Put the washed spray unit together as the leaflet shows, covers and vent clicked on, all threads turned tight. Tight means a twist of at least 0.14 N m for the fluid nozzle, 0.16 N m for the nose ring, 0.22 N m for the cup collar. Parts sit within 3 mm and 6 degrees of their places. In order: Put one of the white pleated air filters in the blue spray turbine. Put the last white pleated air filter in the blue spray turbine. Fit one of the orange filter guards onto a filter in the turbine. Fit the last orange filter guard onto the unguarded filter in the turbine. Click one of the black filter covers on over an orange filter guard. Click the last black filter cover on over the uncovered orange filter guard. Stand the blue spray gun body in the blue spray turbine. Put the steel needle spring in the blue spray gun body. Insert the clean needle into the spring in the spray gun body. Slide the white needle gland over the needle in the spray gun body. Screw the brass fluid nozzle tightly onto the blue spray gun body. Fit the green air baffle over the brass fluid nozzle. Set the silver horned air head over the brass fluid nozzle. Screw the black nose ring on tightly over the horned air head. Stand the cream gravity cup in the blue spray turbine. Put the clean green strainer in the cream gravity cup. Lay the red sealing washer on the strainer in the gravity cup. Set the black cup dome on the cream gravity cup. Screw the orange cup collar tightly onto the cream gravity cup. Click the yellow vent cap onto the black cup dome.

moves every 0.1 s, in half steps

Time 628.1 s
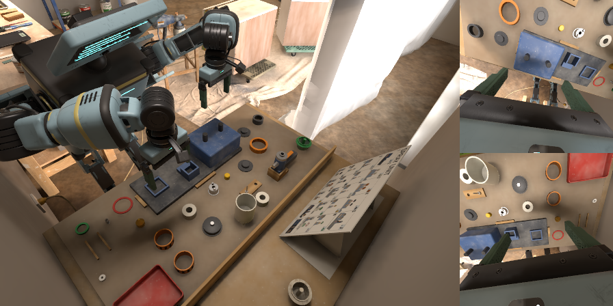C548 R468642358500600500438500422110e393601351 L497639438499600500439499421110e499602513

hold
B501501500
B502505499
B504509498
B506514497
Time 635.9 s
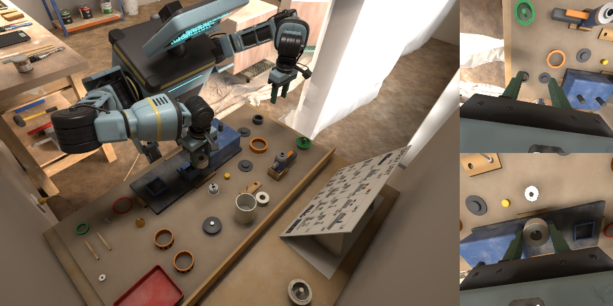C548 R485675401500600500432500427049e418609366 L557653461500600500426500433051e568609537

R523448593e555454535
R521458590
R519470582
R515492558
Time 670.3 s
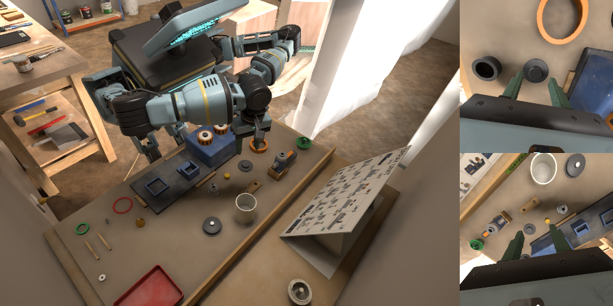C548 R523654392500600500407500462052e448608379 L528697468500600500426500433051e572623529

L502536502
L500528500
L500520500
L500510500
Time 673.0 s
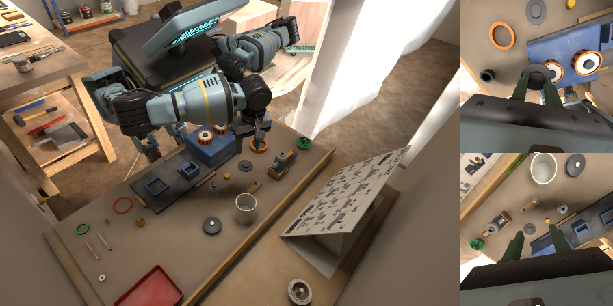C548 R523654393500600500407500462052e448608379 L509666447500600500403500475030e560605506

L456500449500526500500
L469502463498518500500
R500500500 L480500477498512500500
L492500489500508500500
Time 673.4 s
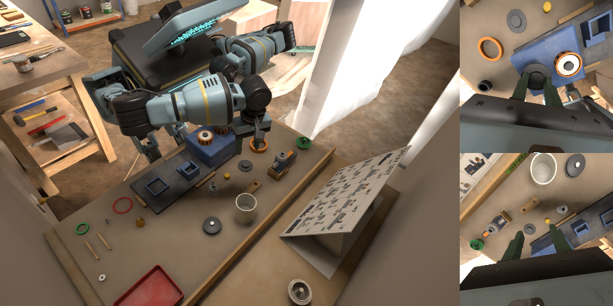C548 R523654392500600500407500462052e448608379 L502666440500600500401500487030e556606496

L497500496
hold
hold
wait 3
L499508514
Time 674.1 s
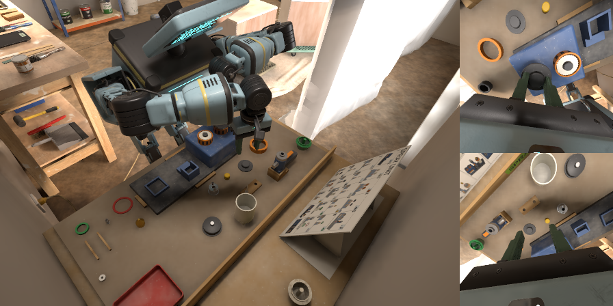C548 R523654392500600500407500462052e448608379 L502666439500600500401500488030e555606495

L495516527
L495518527
L496516521
L498516513
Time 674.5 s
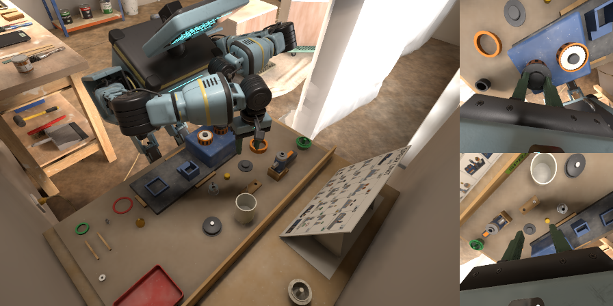C548 R523654392500600500407500462052e448608379 L501669445500600500401500488030e557607497

L501518504
L500518500e502502500
L500520500
L500522500
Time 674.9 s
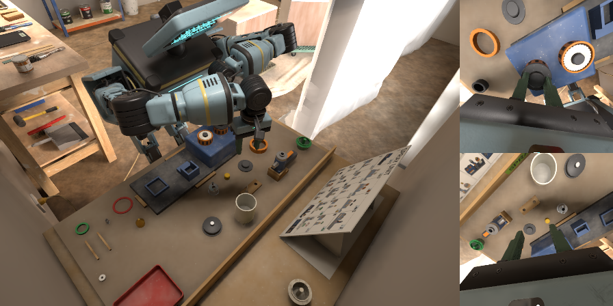C548 R523654392500600500407500462052e448608379 L501673445500600500401500488030e558608497

L500524500
L500526500
hold
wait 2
L500518500
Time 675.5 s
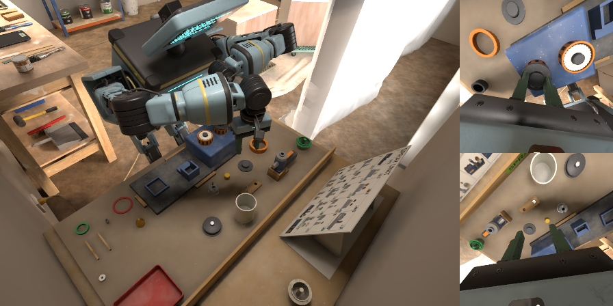C548 R523654393500600500407500462052e448608379 L501673445500600499401500488030e558608497

L500510500
L500504500
L500498500
L500496500
hold
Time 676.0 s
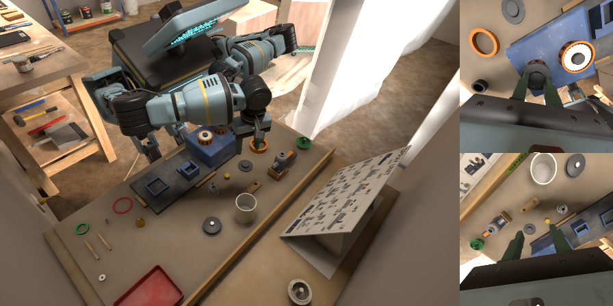C548 R523654392500600500407500462052e448608379 L501673445500600500401500488030e558608497

hold
L500496500500500500517
hold
hold
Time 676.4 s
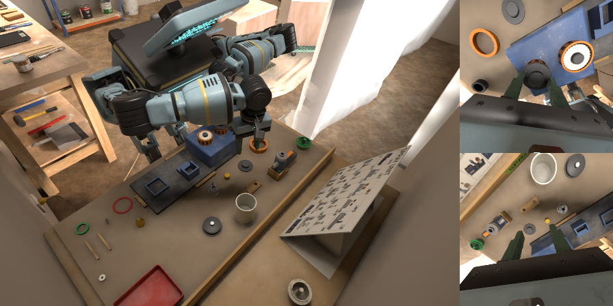C548 R523654392500600500407500462052e448608379 L501672445500600500401500488047e558608497

hold
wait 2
L502480502
R500504502 L509462502500502500503
R502516510 L530460511500510500500
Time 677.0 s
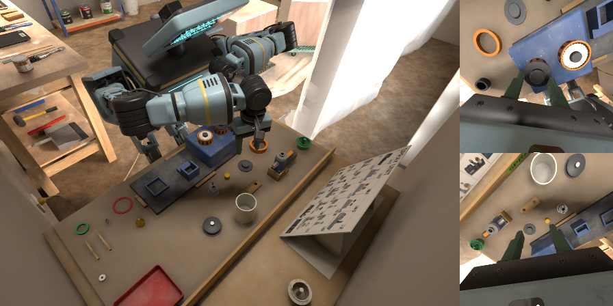C548 R523654393500600500407500462052e448608379 L502668446500600500401500489051e558607499

R502534522 L555466520500520500500e524500553
R506556533e510514500 L578474528500526500500e533510569
R506570544 L591480532500528500503e536520577
R507578550 L596482533500528500500e533524577
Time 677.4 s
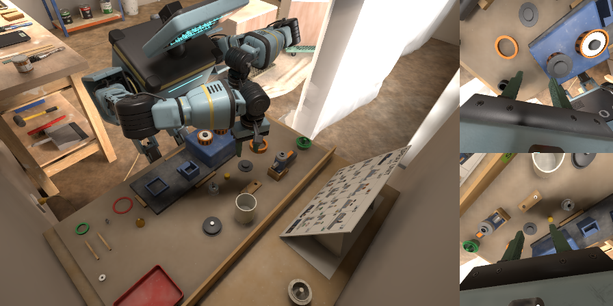C548 R524665399500600500407500462052e450611379 L518662451500600500400500506053e564609513

R505584552 L596482533502528500503e528524574
R505588552 L596482533502530498500e523526571
R507584552 L596482533500530498500e517522568
R505580550 L596484535500530500500e512522565
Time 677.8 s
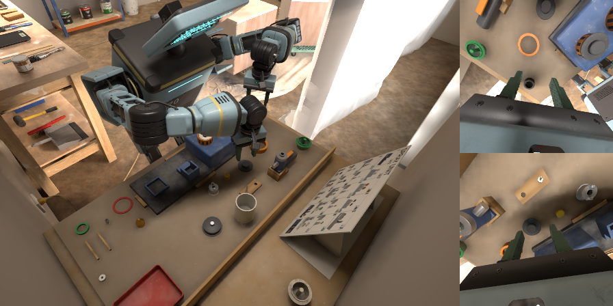C548 R525684411500600500407500462052e455618380 L539658459500600500404500528056e570614529

R506564542 L594482534500530500504
R503550530 L587484531502528498500
R504532520 L574486525502524498500
R499516508 L554490519500518500500
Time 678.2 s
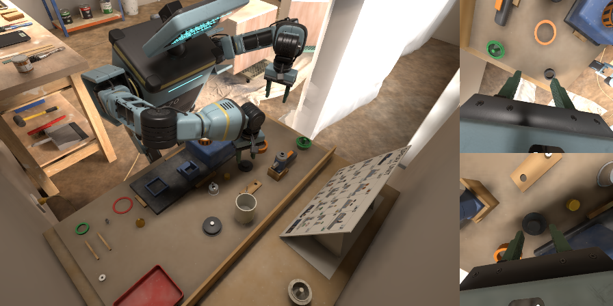C548 R526694418500600500407500462052e460623382 L557655465500600500411500546060e571618539

R501506504 L537494512500512500500
L520496507500506498500
R500500500
hold
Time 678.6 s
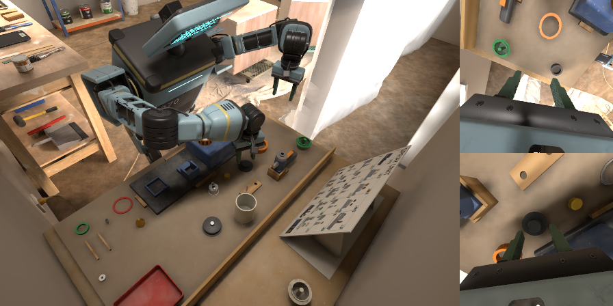C548 R526695418500600500407500462052e460623382 L562654467500600500414500551060e571620541

hold
hold
hold
R504520501
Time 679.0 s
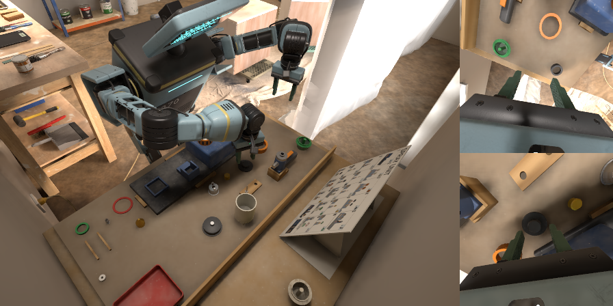C548 R526695418500600500407500462052e460623382 L562654467500600500414500551060e571620541

R507538503
R505544503
R502534502
R500518500 L500500500
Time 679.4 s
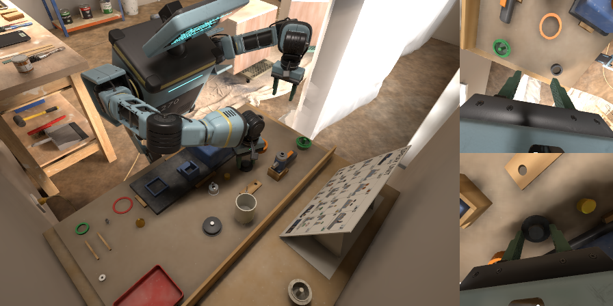C548 R527704419500600500407500462052e462628383 L562654467500600500414500551060e571620541

R500506500
hold
R500500500500500500468
hold
hold
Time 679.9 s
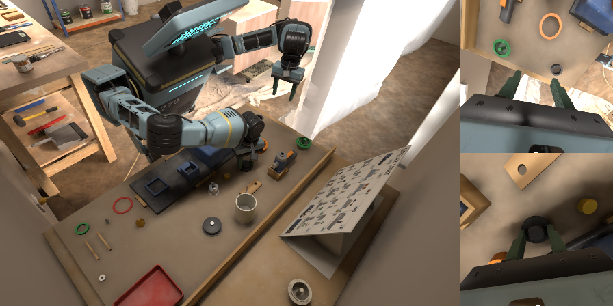C548 R527704419500600500407500462035e462628383 L562654467500600500414500551060e571620541

hold
hold
hold
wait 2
R498482500
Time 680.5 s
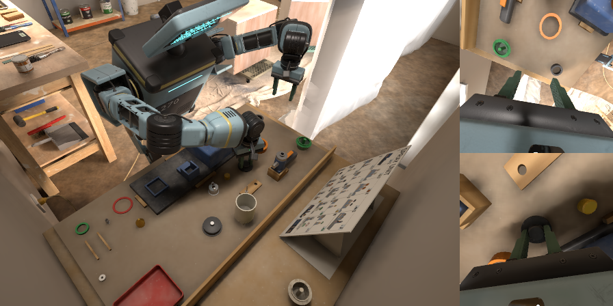C548 R527704419500600500407500462031e462628383 L562654467500600500414500551060e571620541

R496462501
R488442502
R478426504
R468414504e470444493
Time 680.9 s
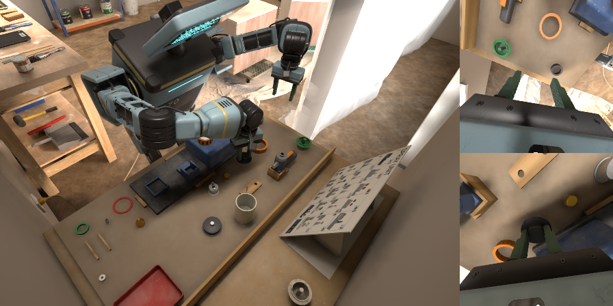C548 R524690419501600500407501462031e459622382 L562654467500600500414500551060e571620541

R458408506
R445414508
R433426510
R421440511
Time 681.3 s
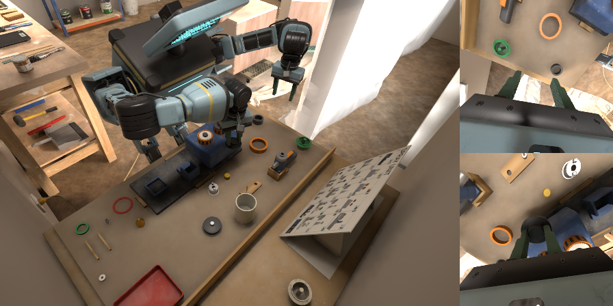C548 R511672421501600500407501462031e449610379 L562654467500600500414500551060e571620541

R411454512
R413470512e440474481
R423482510e446478485
R443490508
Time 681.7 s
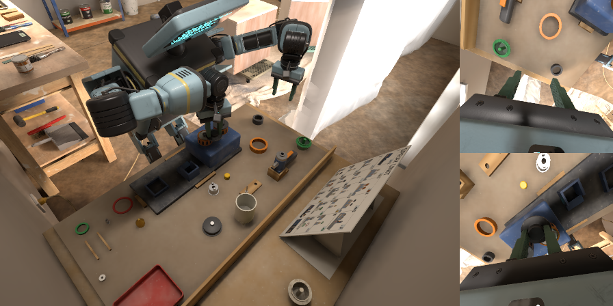C548 R494666423501600500407501462031e436605374 L562654467500600500414500551060e571620541

R462496505
R480500502
hold
hold
hold
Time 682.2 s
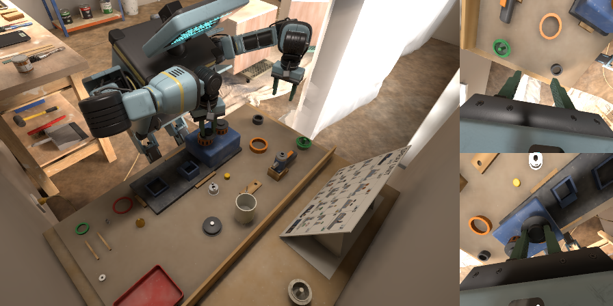C548 R490666424500600500407500462031e432604373 L562654467500600500414500551060e571620541

R500502500
hold
hold
hold
R492506514
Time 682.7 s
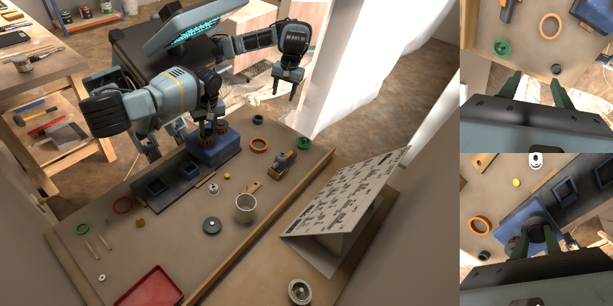C548 R490666424500600500407500462031e432604373 L562654467500600500414500551060e571620541

R485514527
R483518532
R489518526
R493516516
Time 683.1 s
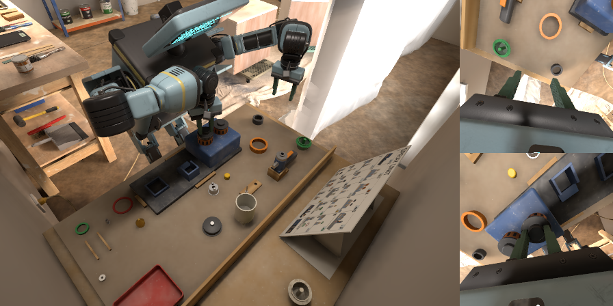C548 R487669430500600500407500462031e435604374 L562654467500600500414500551060e571620541

R497518505
R500518500
R500520500
R500520500e504502501
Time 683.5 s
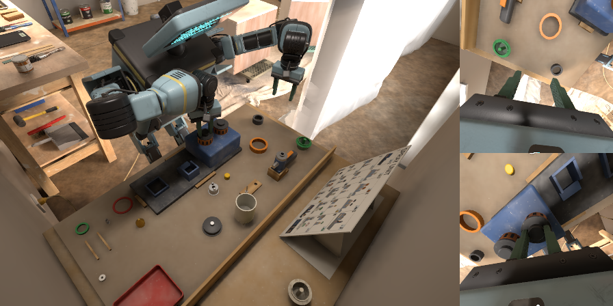C548 R487672430500600500407500462031e436605374 L562654467500600500414500551060e571620541

R500526500
R500526500
hold
hold
hold
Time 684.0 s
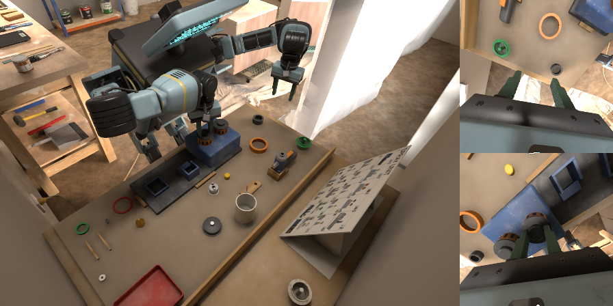C548 R487673430500600500407500463031e436605374 L562654467500600500414500551060e571620541

R500516500
R500510500
R500502500
R500498500
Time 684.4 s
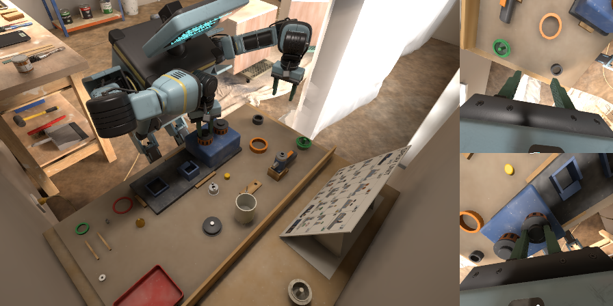C548 R487673430500600500407500463031e436605374 L562654467500600500414500551060e571620541

R500496500
hold
hold
R500496500500500500516
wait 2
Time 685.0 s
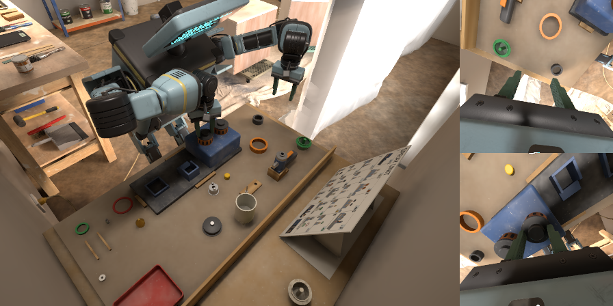C548 R487672430500600500407500463047e436605374 L562654467500600500414500551060e571620541

hold
hold
hold
R500482500
R500462500
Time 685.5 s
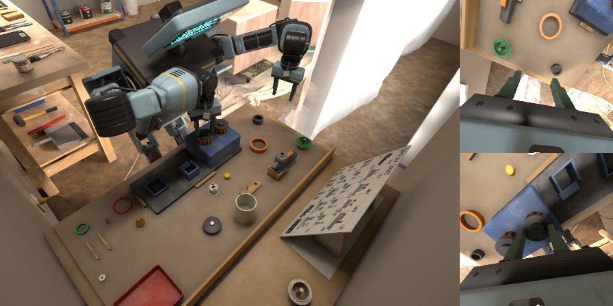C548 R487669430500600500407500462047e435604374 L562654467500600500414500551060e571620541

R500442500
R500434500e484470513
R500438500e486470513
R500450502e490478510
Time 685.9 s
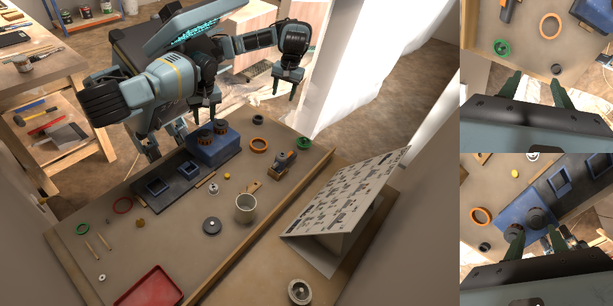C548 R487656430500600500407500463047e432599376 L562654467500600500414500551060e571620541

R500470500
hold
hold
hold
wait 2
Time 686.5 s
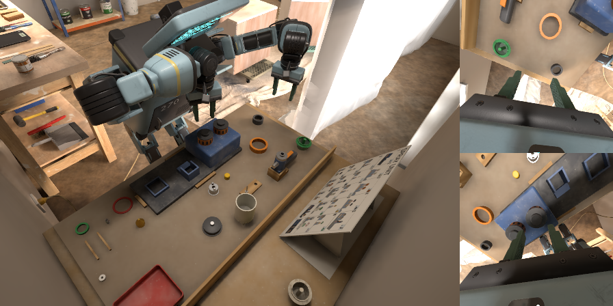C548 R487654430500600500407500463047e431597377 L562654467500600500414500551060e571620541

R500500500 B498501495
B491503481
B483506463
B476509450
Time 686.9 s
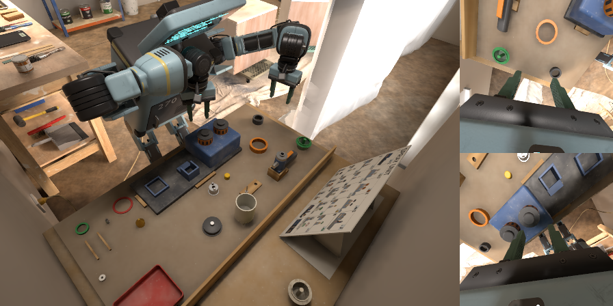C548 R479654431500600500405500470047e423597381 L558654462500600500418500558060e571620537

B474511445
B477510449
B483507462
B492503482
